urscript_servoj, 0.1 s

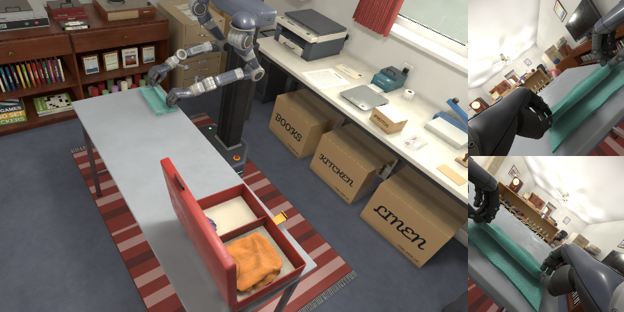R joints 16 -33 -18 113 33 -18 -47, 403 -102 42, 51 13 -85, 82 20 53, 0, tips 16 43 121, 21 59 124, 4 58 124, -12 55 121, -28 57 109. L joints 16 -32 -18 113 33 -18 -46, 405 100 41, 51 -14 -85, -82 21 -53, 0, tips 16 -43 122, 21 -58 125, 4 -56 124, -12 -52 121, -28 -54 109. Torso joints 556. Base. Camera 1088 1464 1120, -49 -55 -68, -82 56 13
servoj([0.2873, -0.5735, -0.3219, 1.9790, 0.5843, -0.3195, -0.8169]) # right
rq_move(254) # right
set_thumb([0.016, 0.043, 0.121]) # right
set_index([0.021, 0.059, 0.124]) # right
set_middle([0.004, 0.058, 0.124]) # right
set_ring([-0.012, 0.055, 0.121]) # right
set_little([-0.028, 0.057, 0.109]) # right
servoj([0.2717, -0.5619, -0.3152, 1.9723, 0.5793, -0.3224, -0.8000]) # left
rq_move(255) # left
set_thumb([0.016, -0.043, 0.122]) # left
set_index([0.021, -0.058, 0.125]) # left
set_middle([0.004, -0.056, 0.124]) # left
set_ring([-0.012, -0.052, 0.121]) # left
set_little([-0.028, -0.054, 0.109]) # left
set_torso([0.556])
set_base([0.000, 0.000, 0.0000])

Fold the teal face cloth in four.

servoj([0.2804, -0.5755, -0.3173, 1.9773, 0.5887, -0.3141, -0.8195]) # right
rq_move(255) # right
set_thumb([0.016, 0.047, 0.120]) # right
set_index([0.021, 0.054, 0.123]) # right
set_middle([0.004, 0.057, 0.124]) # right
set_little([-0.028, 0.058, 0.109]) # right
servoj([0.2600, -0.5645, -0.3049, 1.9717, 0.5881, -0.3172, -0.8045]) # left
set_thumb([0.016, -0.050, 0.119]) # left
set_index([0.021, -0.050, 0.123]) # left
set_middle([0.004, -0.054, 0.123]) # left
set_ring([-0.012, -0.053, 0.121]) # left
set_little([-0.027, -0.055, 0.109]) # left
set_base([0.000, 0.000, 0.0001])
